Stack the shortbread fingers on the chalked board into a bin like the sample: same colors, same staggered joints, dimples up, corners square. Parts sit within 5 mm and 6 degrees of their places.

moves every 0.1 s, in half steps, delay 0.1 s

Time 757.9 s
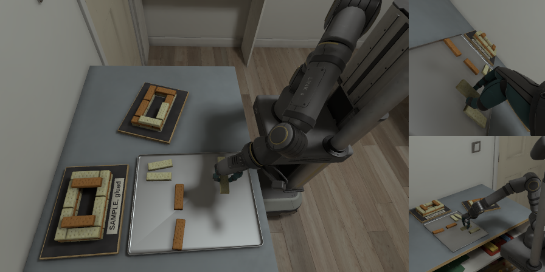C557 R519642309498600500400498499011t513522604i513554605m506538553e583560372

R381468590498510501500
R388474600498510501500
R395476608500510500500
R407480618500512500500
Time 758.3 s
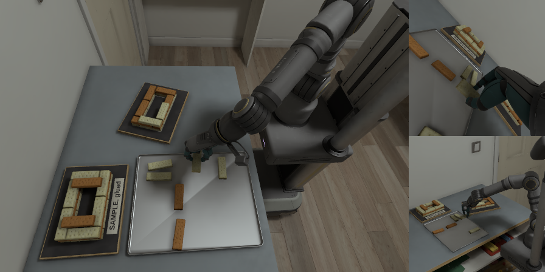C557 R500636322499600500400499504011t513522604i513554605m506538553e580560374

R415482625501512502500
R427486633501512502500
R436490638501512502500
R449496642500510500500
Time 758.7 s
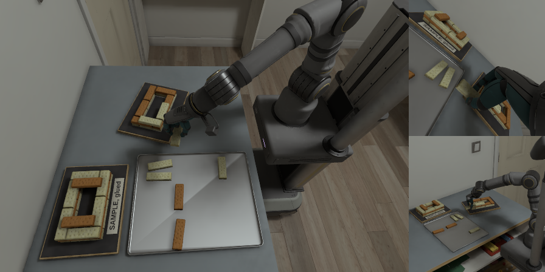C557 R486634341498600500401498511011t513522604i513554605m506538553e577560377

R459500646500510500500
R471506648500510500500
R480510648501510502500
R490520637501510502500
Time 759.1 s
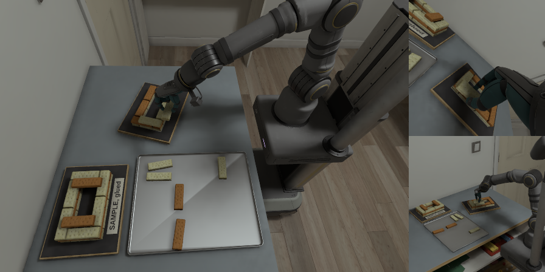C557 R479633364499600500401499516011t513522604i513554605m506538553e577560381

R495526623500510500500
R499532593
R501534565
R501526537
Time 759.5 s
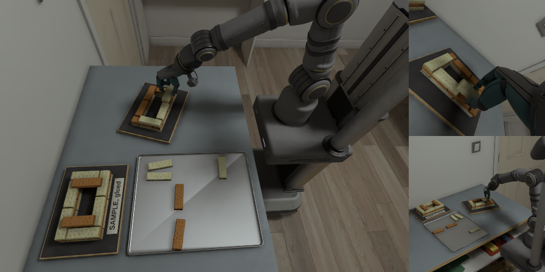C557 R477637384498600500402498521011t513522604i513554605m506538553e576560385

R501516517
hold
hold
hold
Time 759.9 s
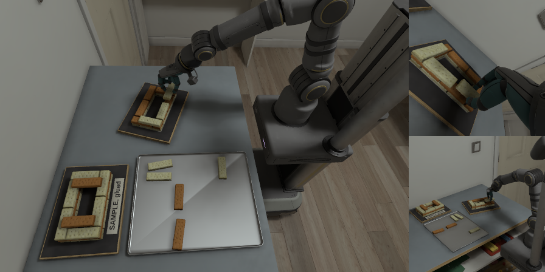C557 R477640388498600500402498522011t513522604i513554605m506538553e575560385

hold
R498504501500502500500
R498508501
R498512501
R499514503500502500500
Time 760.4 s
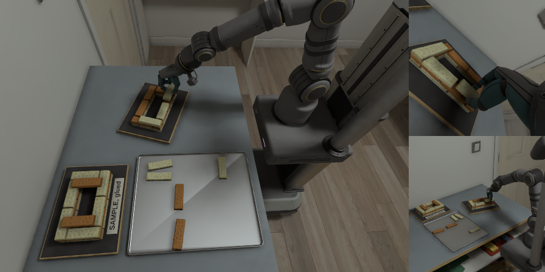C557 R477641388498600500403498523011t513522604i513554605m506538553e575560385

R500516500
R499516498
R498514496t500506499i501494499
R498510496t500502500i500498500
